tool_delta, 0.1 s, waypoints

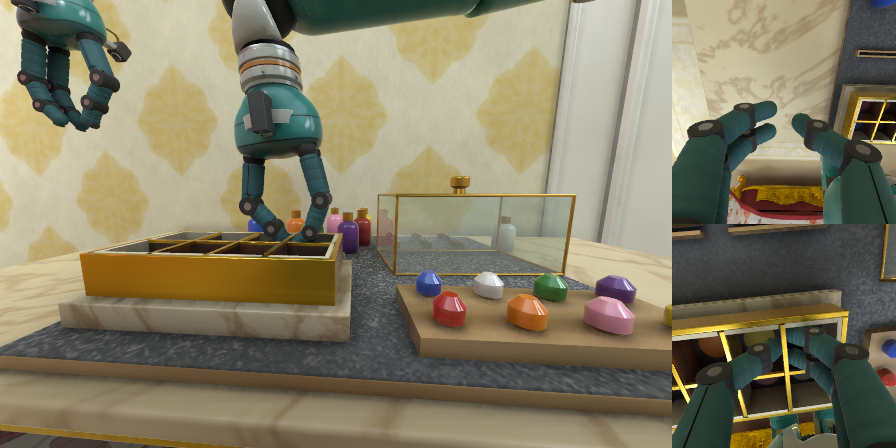R -49 49 243, 9 100 2, 99 -9 -12, 0, tips 0 -8 145, 12 7 147, -12 8 146. L -341 -102 315, 1 100 0, 100 -1 -10, 13, tips 0 16 146, 12 -14 147, -12 -14 147. Base. Head 5 8. Camera 919, 0 14 99, 100 0 0

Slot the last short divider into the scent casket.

R500500501500500500500t500503498i500497499m500497499 L499500500500500500499i500500500m500500500 B500500500 E499500
